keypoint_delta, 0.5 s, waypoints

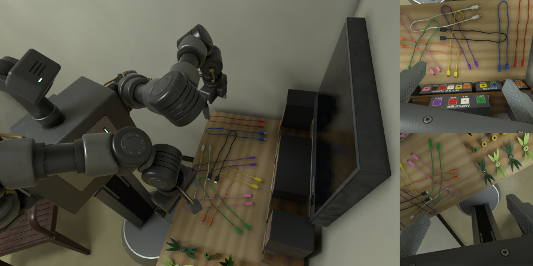R -133 619 222, 0 100 0, -56 0 -83, 110. L -26 658 604, 0 100 0, 56 0 83, 110. Base. Camera 1084, -11 80 59, 99 13 0

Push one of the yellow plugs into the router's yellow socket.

R498499501501500500501500500 L507499522520483520507515532
